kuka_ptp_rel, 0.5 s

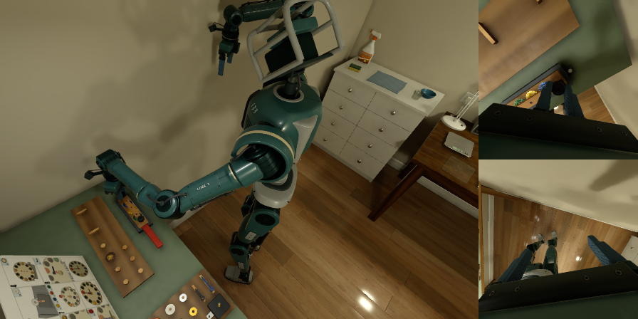R joints -3 133 28 122 133 -81 42, 328 -267 1274, 8 -2 -100, 0 -100 2, 110. L joints 54 32 -52 64 -124 89 35, 563 282 913, 1 -1 -100, 23 -97 1, 23. Torso joints 508. Base. Camera 31 741 1810, 11 -67 -73, -95 -28 11

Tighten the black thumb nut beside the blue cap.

R: PTP_REL {A1 0.03, A2 0.03, A3 0.04, A4 -0.06, A5 0.06, A6 -0.06, A7 -0.03}
L: PTP_REL {A1 2.93, A2 1.64, A3 -6.40, A4 -0.10, A5 5.27, A6 -2.55, A7 -56.03}
L: GRIP(13.4)
